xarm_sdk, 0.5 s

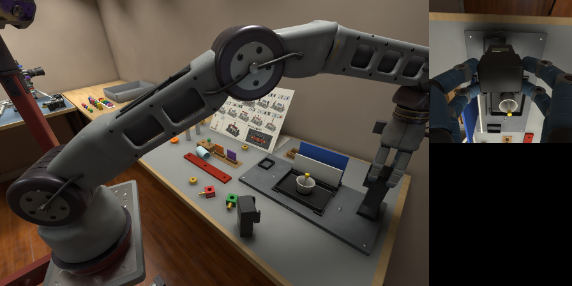R 1027 -196 939, 0 -2 -100, -90 -43 0, 51, tips 18 -33 146, 18 34 146, -18 34 146, -18 -34 146. Base. Camera 489 -401 1291, 30 80 -52, 92 -38 -6
arm.set_servo_cartesian([1027.1, -195.5, 938.5, 179.8, -0.9, -64.7])
arm.set_gripper_position(346)
arm.move_thumb(18.0, -33.4, 146.1)
arm.move_index(18.4, 34.0, 146.1)
arm.move_middle(-18.4, 33.9, 146.0)
arm.move_ring(-18.4, -33.5, 146.0)
base.move(0.0, 0.0, 0.0)

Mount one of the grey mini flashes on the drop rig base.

arm.set_servo_cartesian([1043.0, -192.0, 908.7, 180.3, -0.9, -67.6])
arm.set_gripper_position(245)
arm.move_thumb(18.1, -5.6, 137.2)
arm.move_index(18.4, -5.3, 131.4)
arm.move_middle(-18.4, -5.4, 131.4)
arm.move_ring(-18.4, 5.2, 131.4)
